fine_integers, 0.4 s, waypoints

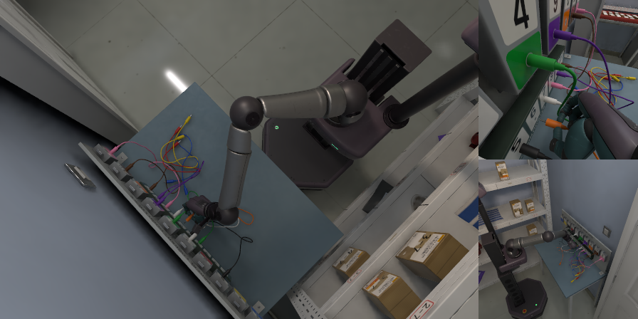R 706 -86 79, 48 12 -87, -1 -99 -14, 1, tips 17 35 106, 19 57 108, 6 45 63, -10 43 56, -22 41 51. Base. Camera 570 37 1497, -10 -11 -99, -74 68 0
70644,-8579,7925,-29116,621,-7511,76,1729,3532,10589,1850,5703,10775,631,4512,6295,-988,4251,5602,-2160,4132,5104,0,0,0

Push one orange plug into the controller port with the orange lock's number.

71654,-8455,7821,-29232,1096,-7367,0,1846,4738,9965,2049,4527,10131,632,4440,6261,-998,4273,5567,-2080,4044,5188,11,-1,1
